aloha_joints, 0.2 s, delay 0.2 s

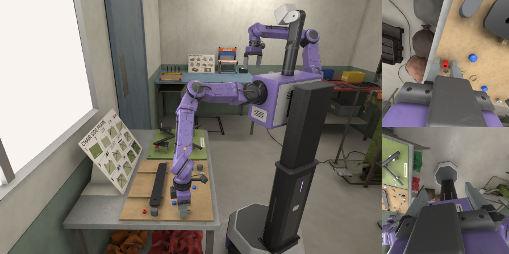R joints 151 24 72 99 2 -114 105, 356 -37 464, 0 0 -100, 0 -100 0, 94. L joints 149 76 -106 79 82 -61 -61, -135 698 29, 0 0 -100, 95 -32 0, 28. Torso joints 778. Base. Camera -743 992 702, 80 -43 -41, -47 -88 1
[2.605, 1.329, -1.848, 1.387, 1.439, -1.063, -1.072, 0.30, 2.629, 0.419, 1.256, 1.730, 0.043, -1.992, 1.835, 1.00, 0.778, 0.000, 0.000, 0.000]

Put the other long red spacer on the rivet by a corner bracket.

[2.605, 1.331, -1.847, 1.384, 1.438, -1.061, -1.072, 0.00, 2.629, 0.419, 1.256, 1.730, 0.043, -1.992, 1.835, 1.00, 0.778, 0.000, 0.000, -0.001]
